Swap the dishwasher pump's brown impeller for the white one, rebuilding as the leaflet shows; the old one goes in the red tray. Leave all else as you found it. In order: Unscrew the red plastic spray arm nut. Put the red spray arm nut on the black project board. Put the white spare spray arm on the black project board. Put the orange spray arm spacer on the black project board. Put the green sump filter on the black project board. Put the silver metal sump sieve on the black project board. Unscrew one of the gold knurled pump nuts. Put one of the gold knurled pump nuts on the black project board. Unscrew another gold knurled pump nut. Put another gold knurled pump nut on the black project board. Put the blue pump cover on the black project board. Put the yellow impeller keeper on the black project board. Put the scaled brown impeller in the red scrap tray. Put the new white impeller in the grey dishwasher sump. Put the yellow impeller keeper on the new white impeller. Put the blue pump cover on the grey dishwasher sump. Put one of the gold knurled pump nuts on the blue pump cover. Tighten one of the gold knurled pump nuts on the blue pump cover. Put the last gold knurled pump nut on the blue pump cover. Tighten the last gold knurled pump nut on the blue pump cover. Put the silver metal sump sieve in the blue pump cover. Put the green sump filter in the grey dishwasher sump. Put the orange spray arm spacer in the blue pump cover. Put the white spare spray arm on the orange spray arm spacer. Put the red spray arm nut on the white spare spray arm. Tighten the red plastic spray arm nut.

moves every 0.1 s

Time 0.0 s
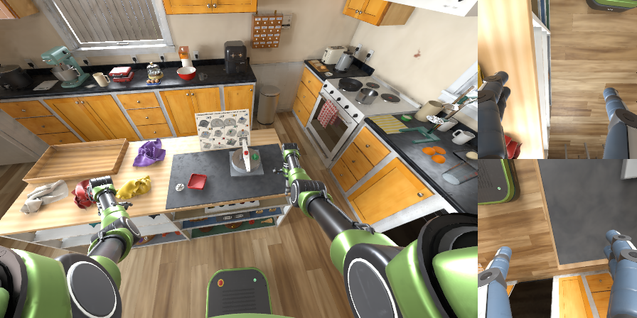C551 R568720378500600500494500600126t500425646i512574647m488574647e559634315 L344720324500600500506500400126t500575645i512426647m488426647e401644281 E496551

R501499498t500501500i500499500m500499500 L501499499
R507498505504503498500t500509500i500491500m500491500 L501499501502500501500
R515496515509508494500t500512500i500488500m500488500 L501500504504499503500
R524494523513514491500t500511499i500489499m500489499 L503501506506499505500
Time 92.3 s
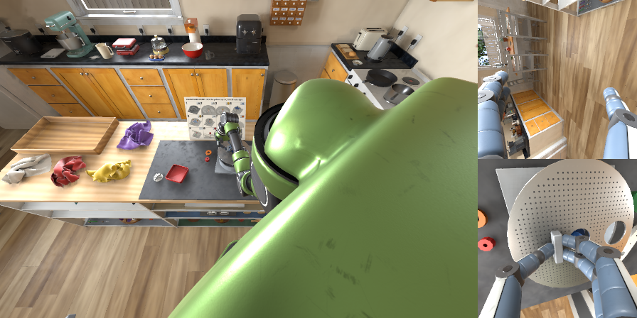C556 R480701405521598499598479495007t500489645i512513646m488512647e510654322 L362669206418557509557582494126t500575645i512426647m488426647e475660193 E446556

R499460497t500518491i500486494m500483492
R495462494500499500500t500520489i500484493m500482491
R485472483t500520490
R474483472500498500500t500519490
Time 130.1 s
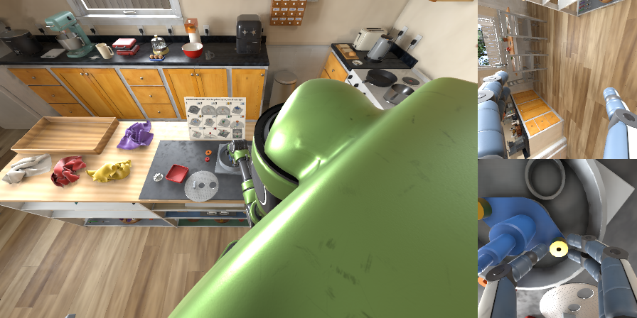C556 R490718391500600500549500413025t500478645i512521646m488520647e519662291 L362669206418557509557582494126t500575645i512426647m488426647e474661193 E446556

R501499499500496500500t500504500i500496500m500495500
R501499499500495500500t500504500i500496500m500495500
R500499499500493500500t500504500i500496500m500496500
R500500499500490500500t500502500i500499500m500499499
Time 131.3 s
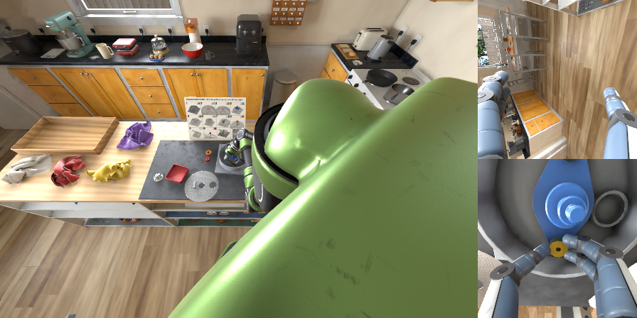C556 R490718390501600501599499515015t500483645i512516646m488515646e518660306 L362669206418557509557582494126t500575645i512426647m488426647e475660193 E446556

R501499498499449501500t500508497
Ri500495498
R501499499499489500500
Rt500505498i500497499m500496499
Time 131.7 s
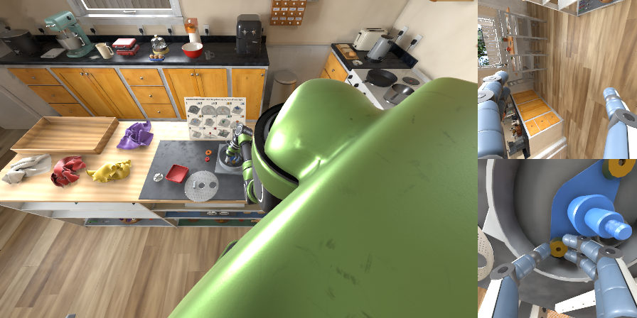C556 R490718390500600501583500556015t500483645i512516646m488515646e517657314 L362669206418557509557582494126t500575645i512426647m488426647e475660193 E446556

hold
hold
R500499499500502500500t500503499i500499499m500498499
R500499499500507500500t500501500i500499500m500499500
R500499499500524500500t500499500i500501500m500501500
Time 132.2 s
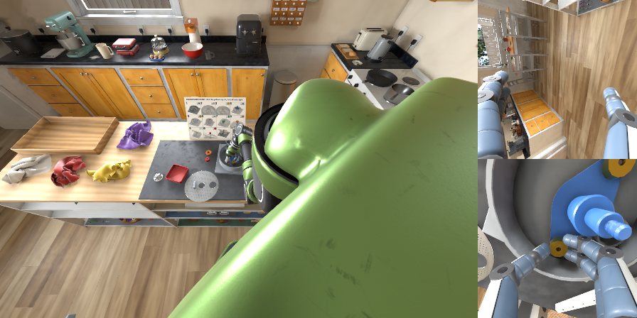C556 R490718390500600500583500555016t500482645i512516646m488516647e517657314 L362669206418557509557582494126t500575645i512426647m488426647e475660193 E446556

R500499500500543500500t500497500i500503500m500503500
R501499500500559500500t500496500i500504500m500504500
R501499500500568500500
R500498499501572501500
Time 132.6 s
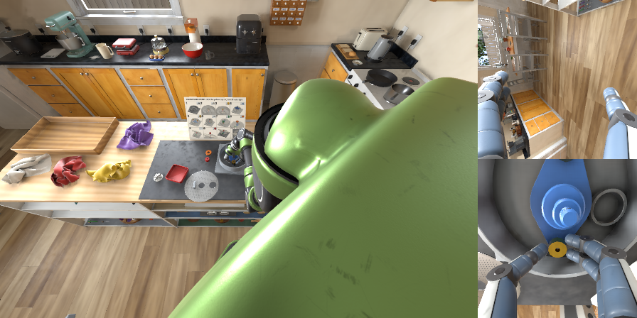C556 R490718390501600499600499501024t500478645i512520646m488520647e518660305 L362669206418557509557582494126t500575645i512426647m488426647e475660193 E446556

R500498499501573501500
R500498500502572501500i500501500m500502500
R500499501502569500500
R500499501502550500500i500501500
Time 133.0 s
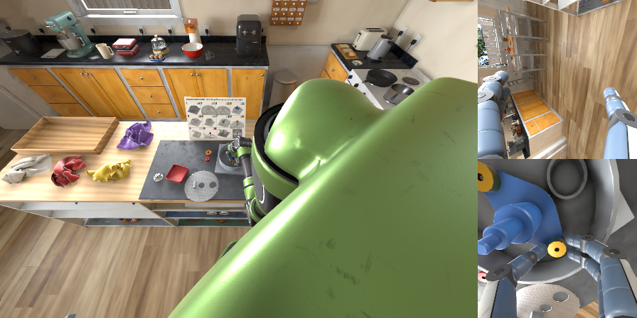C556 R490718390500600498569499428026t500478645i512521646m488522647e519662294 L362669206418557509557582494126t500575645i512426647m488426647e474661193 E446556

R499498501502529501500
Rt500499500i500501500
R500499500501503500500
hold
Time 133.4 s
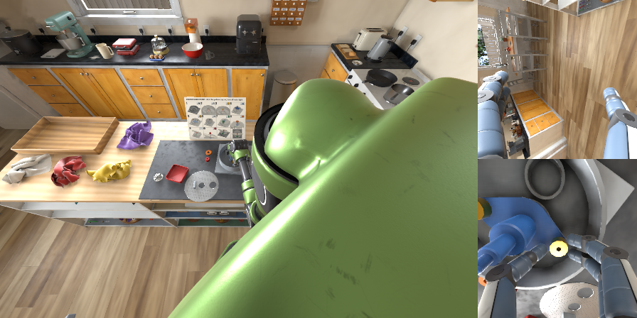C556 R490718391499600500549500413027t500477645i512522646m488522647e519662292 L362669206418557509557582494126t500575645i512426647m488426647e474661193 E446556

hold
R501499499t500504500i500496500m500494499
R501499499500498500500
R501499499500496500500t500504500i500496500m500495500
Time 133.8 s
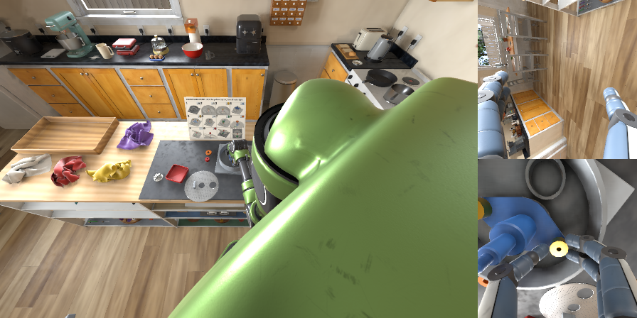C556 R490718391500600500550500413021t500480645i512519646m488518646e519662292 L362669206418557509557582494126t500575645i512426647m488426647e474661193 E446556

R501499499500495500500t500504500i500496500m500496500
R501499499500493500500t500504500i500496500m500501500
R501499499500490500500t500499500i500501500m500499500
R501500499500478500500t500502499i500498499m500496499
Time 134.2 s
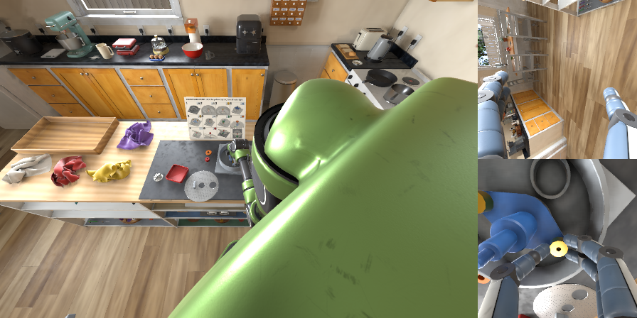C556 R490718391500600500557500418019t500481645i512517647m488517647e519662292 L362669206418557509557582494126t500575645i512426647m488426647e474660193 E446556

R500500499500463500500t500506497i500496498m500494498
R500499498500447500500t500505498i500497499m500496499
R500499498500436500500t500506498i500497499
R500499498500430501500i500497499m500495498
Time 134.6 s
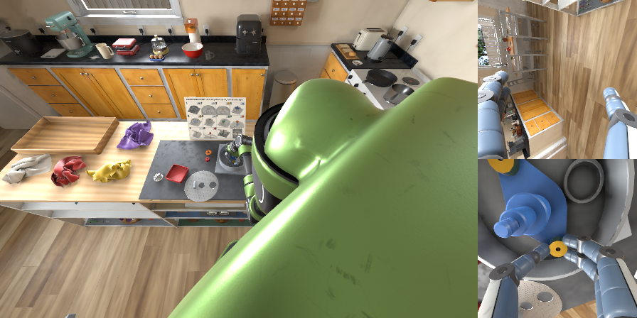C556 R490718390501600500589499454017t500482645i512516646m488516646e519661297 L362669206418557509557582494126t500575645i512426647m488426647e475660193 E446556

R500499498500427501500t500507498i500496499
R501499498500426501500t500508497i500495498m500494498
R501499498500430501500t500509497
R500498498499449501500
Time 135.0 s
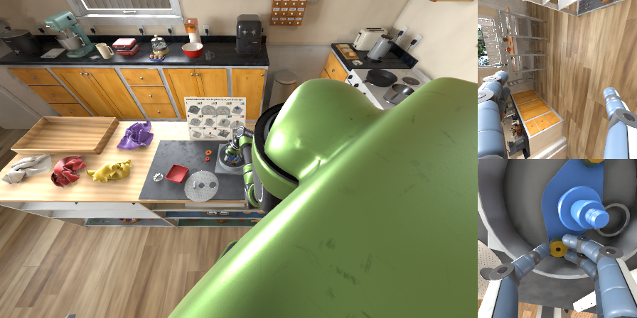C556 R490718390501600501594499534016t500483645i512515645m488516646e517659310 L362669206418557509557582494126t500575645i512426647m488426647e475660193 E446556

R500498499
R501499499499489500500t500506498i500496499m500495499
Rt500505499i500497500m500496499
hold
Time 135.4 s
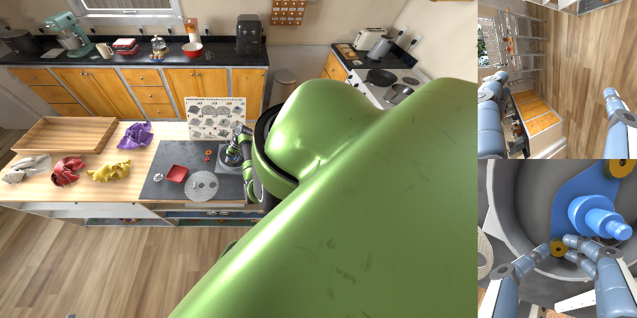C556 R490718390500600500583500556016t500483645i512516646m488516646e517657314 L362669206418557509557582494126t500575645i512426647m488426647e475660193 E446556

R500499499i500497499
R500499499500501500500t500503499i500498499m500498499
R500499499500503500500t500500499i500500499m500499500
R501499499500515500500t500498500i500501500m500501500
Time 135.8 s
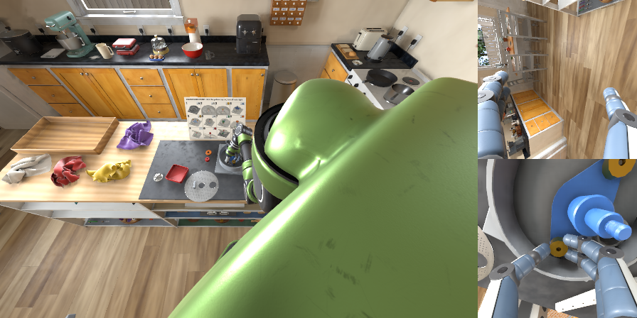C556 R490718390500600500584500555018t500482645i512517646m488517647e516657314 L362669206418557509557582494126t500575645i512426647m488426647e475660193 E446556

R501499500500533500500t500497500i500503500m500503500
R500499500500552500500t500497500i500504500m500504500
R500499500501564500500i500503500m500503500
R500499499501570501500
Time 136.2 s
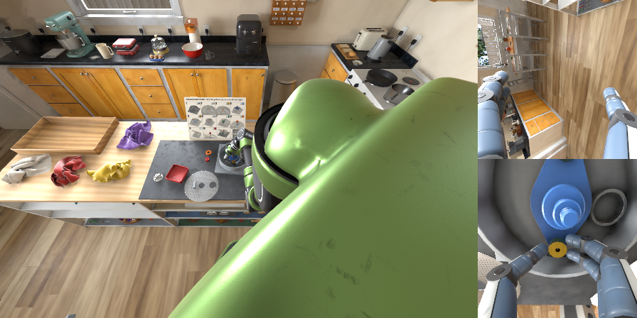C556 R490718390501600499600499501024t500479645i512520646m488520647e518660307 L362669206418557509557582494126t500575645i512426647m488426647e475660193 E446556

R500499499501573501500i500501500m500502500
R501499499501573501500t500499500
R500499500501572500500i500501500
R500498501502561501500
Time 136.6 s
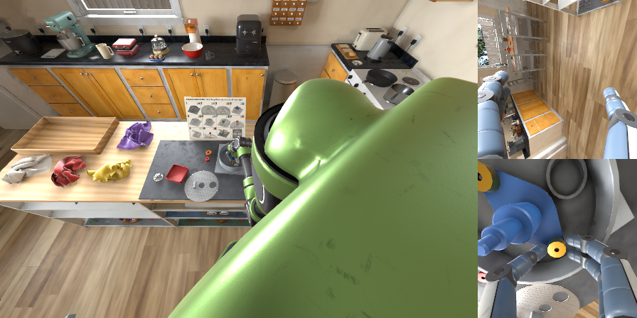C556 R490718390500600498569498428026t500478645i512521646m488522647e519662295 L362669206418557509557582494126t500575645i512426647m488426647e474661193 E446556

R499498501503539501500
Ri500501501
R500499500501506500500
hold
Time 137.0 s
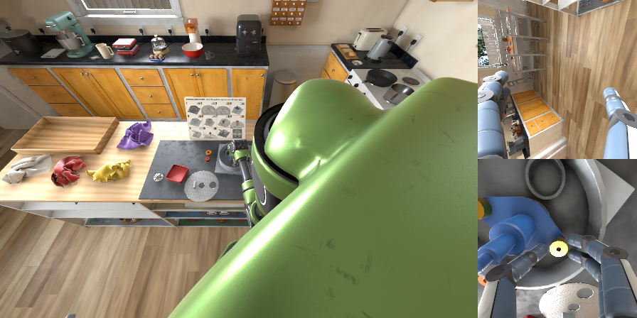C556 R490718391499600500549501413027t500478645i512522647m488522647e519662291 L362669206418557509557582494126t500575645i512426647m488426647e474661193 E446556

hold
hold
Rt500502501i500496500m500497500
R501499499500498500500t500504501i500494500m500495500
R501499499500496500500t500504500i500494500m500495500
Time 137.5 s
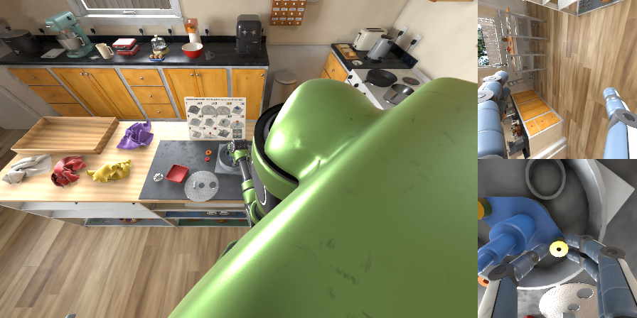C556 R490718391500600500549500413023t500479646i512519647m488520647e519662292 L362669206418557509557582494126t500575645i512426647m488426647e474661193 E446556

R501499499500495500500t500506500i500494500m500495500
R501499499500493500500t500502499i500498499m500499499
R501499499500490500500t500504498i500496498m500497498
R500499499500478500500t500508497i500494497m500494498
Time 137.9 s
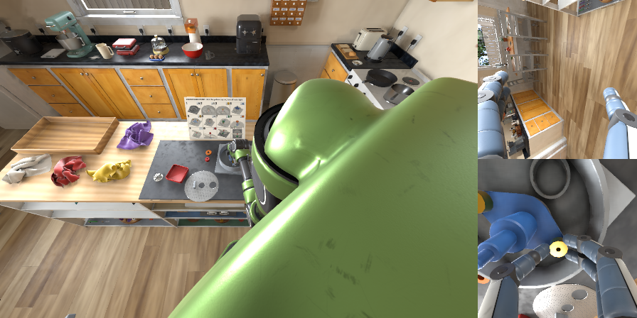C556 R490718391500600500556500417017t500482645i512516647m488517646e519662292 L362669206418557509557582494126t500575645i512426647m488426647e474660193 E446556

R500499499500463500500t500509496i500493497m500493498
R500499498500447500500t500509497
R500499498500436500500
R500499498501430501500i500494498
